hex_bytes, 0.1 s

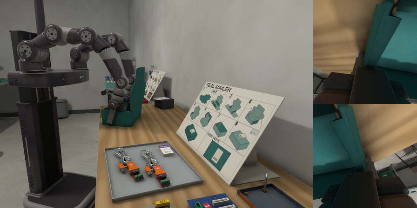R -244 324 972, -30 96 -2, -13 -6 -99, 15. L -209 334 1222, -25 97 8, -14 4 -99, 15. Base. Camera 355, 1 22 97, 100 -3 0

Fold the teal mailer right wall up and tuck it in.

8087FE81B800800800E57800800800800800800DD5800800800
